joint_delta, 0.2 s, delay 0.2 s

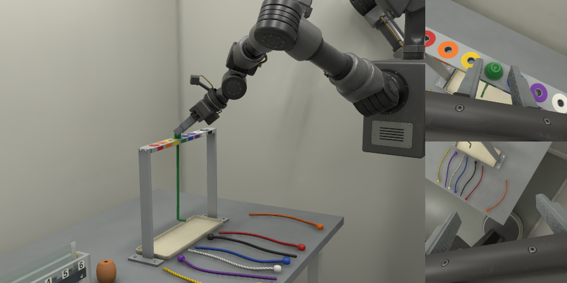R joints 140 6 -84 73 -83 43 -54, 467 32 625, 16 43 -89, 75 -64 -17, 110. L joints -27 125 20 123 -50 -29 -17, 554 509 347, 70 31 -64, 40 -92 0, 38. Torso joints 749. Camera -441 1669 601, 59 -78 -19, -80 -60 -1

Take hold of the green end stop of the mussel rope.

R500500499499500501499500 L477498503479521495481500
